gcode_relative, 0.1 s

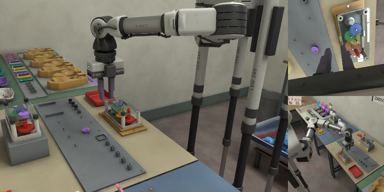R 679 -5 104, 0 1 -100, -100 0 0, 22. Base. Camera 1036 793 457, -50 -78 -38, -85 53 3

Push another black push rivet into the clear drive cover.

G91 G1 X7.8 Y-21.8 Z-7.2
